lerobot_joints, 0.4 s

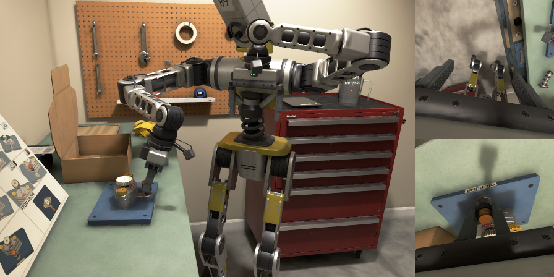R joints 82 26 -90 84 -113 96 123, 519 -164 61, 14 -29 -95, 91 42 0, 27. L joints 114 32 -91 102 -68 97 -109, 401 103 267, 0 0 -100, 0 -100 0, 110. Torso joints 422. Base. Camera 1230 305 472, -88 -36 -31, -38 93 1
{"right_j1.pos": 81.5, "right_j2.pos": 26.3, "right_j3.pos": -90.4, "right_j4.pos": 84.2, "right_j5.pos": -112.9, "right_j6.pos": 95.6, "right_j7.pos": 123.1, "right_grip.pos": 24, "left_j1.pos": 114.2, "left_j2.pos": 32.5, "left_j3.pos": -91.4, "left_j4.pos": 101.9, "left_j5.pos": -67.6, "left_j6.pos": 97.0, "left_j7.pos": -109.4, "left_grip.pos": 100, "t1.pos": 422.4, "forward.pos": 0.0, "left.pos": 0.0, "turn_left.pos": 0.0}

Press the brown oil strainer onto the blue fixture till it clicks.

{"right_j1.pos": 79.9, "right_j2.pos": 25.8, "right_j3.pos": -91.2, "right_j4.pos": 82.9, "right_j5.pos": -114.1, "right_j6.pos": 93.8, "right_j7.pos": 123.0, "right_grip.pos": 15, "left_j1.pos": 114.1, "left_j2.pos": 32.3, "left_j3.pos": -91.5, "left_j4.pos": 101.5, "left_j5.pos": -67.7, "left_j6.pos": 97.1, "left_j7.pos": -109.6, "left_grip.pos": 100, "t1.pos": 422.2, "forward.pos": 0.0, "left.pos": 0.0, "turn_left.pos": 0.0}
